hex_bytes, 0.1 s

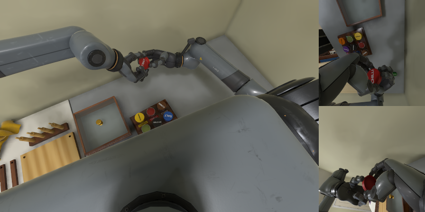R -53 438 359, -65 -34 -68, -76 24 61, 45, tips 17 15 124, 26 77 124, 6 76 125, -13 42 56. L -62 431 347, 65 34 68, 3 -90 43, 42, tips 16 -17 123, 26 -77 125, 6 -76 124, -13 -41 62. Base. Head -23 69. Camera 748, 0 93 36, 100 0 0

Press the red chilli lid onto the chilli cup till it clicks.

8028027F3800800800ADC7FA7B980680082780180082D8078007F4800800800800800800800B61800800800800800800800800800800800800800800800800800
